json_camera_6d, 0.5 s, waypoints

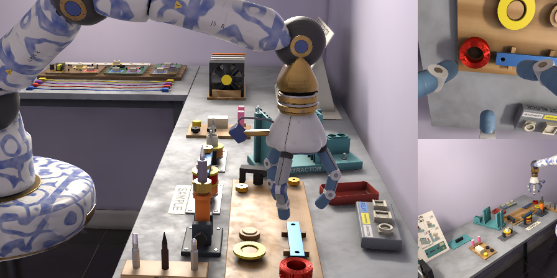R 135 98 948, 1 95 32, 48 -29 83, 66, tips 0 -41 147, 35 21 147, -36 21 146. Camera 525, 0 -95 -31
{"arm": {"position": [0.135, 0.098, 0.948], "rotation": [-0.878, -0.142, 0.456, 0.478, -0.288, 0.830], "gripper": 0.066, "thumb": [0.000, -0.041, 0.147], "index": [0.035, 0.021, 0.147], "middle": [-0.036, 0.021, 0.146]}}

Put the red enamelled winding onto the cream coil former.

{"arm": {"position": [0.139, 0.182, 0.955], "rotation": [-0.879, -0.159, 0.449, 0.476, -0.274, 0.836], "gripper": 0.066, "thumb": [0.000, -0.041, 0.147], "index": [0.035, 0.021, 0.147], "middle": [-0.035, 0.021, 0.146]}}
